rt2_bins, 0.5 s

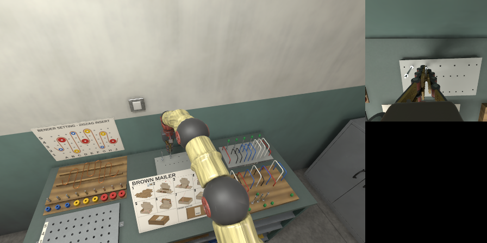R 800 63 976, 0 0 -100, 0 -100 0, 4. Base. Camera 64 171 1897, 72 -19 -67, -25 -97 0

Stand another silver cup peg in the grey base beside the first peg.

0 128 128 120 128 128 128 255 128 128 128
